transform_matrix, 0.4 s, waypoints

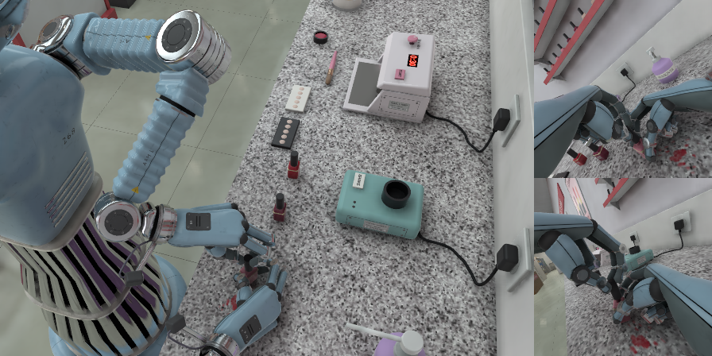R 513 -60 28, -56 64 -52, 72 69 7, 26, tips 16 68 127, 26 110 128, 7 111 128, -10 64 58, -22 63 51. L 512 -56 86, 20 9 -98, -91 -36 -22, 7, tips 16 -74 125, 26 -98 127, 7 -99 127, -10 -65 58, -22 -63 50. Camera 668 -420 815, -19 59 -78, 96 28 -2
right matrix: -0.406 0.718 -0.564 0.513 0.338 0.692 0.638 -0.060 0.849 0.068 -0.524 0.028; gripper: 0.026; thumb: 0.016 0.068 0.127; index: 0.026 0.110 0.128; middle: 0.007 0.111 0.128; ring: -0.010 0.064 0.058; little: -0.022 0.063 0.051
left matrix: 0.368 -0.908 0.200 0.512 -0.930 -0.357 0.091 -0.056 -0.011 -0.219 -0.976 0.086; gripper: 0.007; thumb: 0.016 -0.074 0.125; index: 0.026 -0.098 0.127; middle: 0.007 -0.099 0.127; ring: -0.010 -0.065 0.058; little: -0.022 -0.063 0.050

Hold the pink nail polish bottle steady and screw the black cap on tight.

right matrix: -0.406 0.719 -0.565 0.513 0.338 0.692 0.638 -0.060 0.849 0.068 -0.524 0.029; gripper: 0.011; thumb: 0.018 0.080 0.124; index: 0.025 0.101 0.127; middle: 0.007 0.101 0.126; ring: -0.010 0.065 0.058; little: -0.021 0.063 0.050
left matrix: 0.368 -0.908 0.198 0.511 -0.930 -0.357 0.091 -0.056 -0.012 -0.218 -0.976 0.084; gripper: 0.000; thumb: 0.017 -0.084 0.122; index: 0.024 -0.091 0.125; middle: 0.006 -0.091 0.125; little: -0.021 -0.063 0.050
